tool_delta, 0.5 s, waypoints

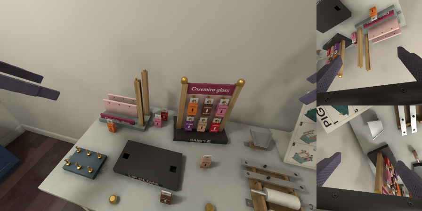R 470 240 363, -20 94 28, -69 6 -72, 128. L -317 212 332, 48 73 49, -75 5 66, 128. Base. Head -1 40. Camera 569, 0 65 76, 100 0 0

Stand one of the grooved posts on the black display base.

R504501497500499500500 L499498500500500500500 B498500437 E500500
